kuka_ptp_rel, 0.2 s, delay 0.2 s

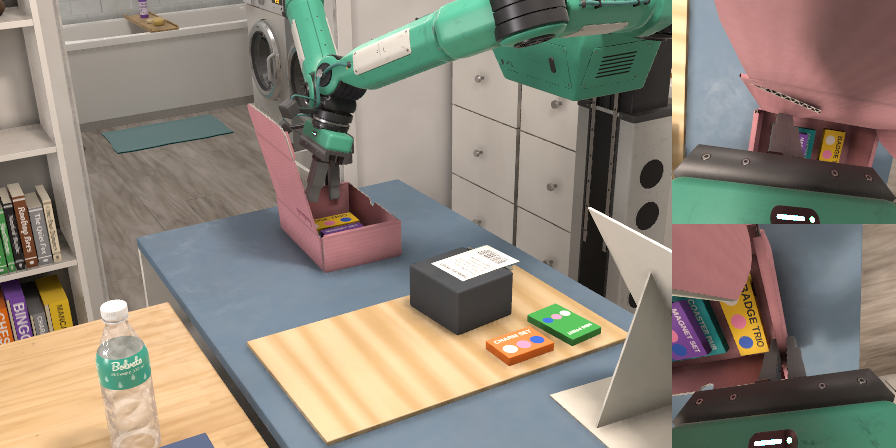R joints 95 26 -121 103 -92 62 -102, 536 -101 56, 0 -1 -100, -3 -100 1, 9. L joints 99 23 -116 95 77 -61 76, 653 76 133, 32 0 -95, -3 -100 0, 0. Torso joints 683. Base. Camera 1187 1378 676, -37 -84 -39, -90 42 -5

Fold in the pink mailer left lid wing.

R: PTP_REL {A1 -0.05, A2 -0.01, A3 -0.03, A4 -0.04, A5 -0.03, A6 -0.04, A7 -0.02}
R: GRIP(0.0)
L: PTP_REL {A1 1.92, A2 1.64, A3 -1.03, A4 8.74, A5 -5.50, A6 -1.07, A7 7.50}
